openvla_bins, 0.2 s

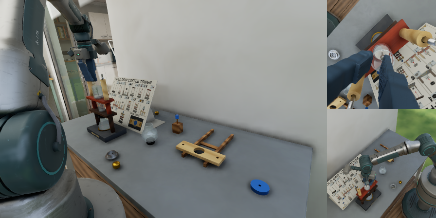R -355 -149 834, 7 92 39, 19 -40 90, 17. Base. Camera 423, -7 -94 -34

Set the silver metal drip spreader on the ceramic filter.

119 134 98 130 132 128 59 128 128 128
